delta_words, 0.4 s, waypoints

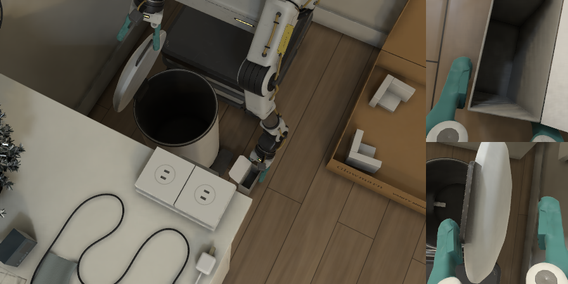R -201 939 619, -35 82 -45, -94 -33 12, 72. L 104 1509 455, -32 80 -51, -84 0 54, 46. Camera 1546, -2 93 35, 100 2 0

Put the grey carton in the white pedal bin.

R right 0 L right 0 close 9
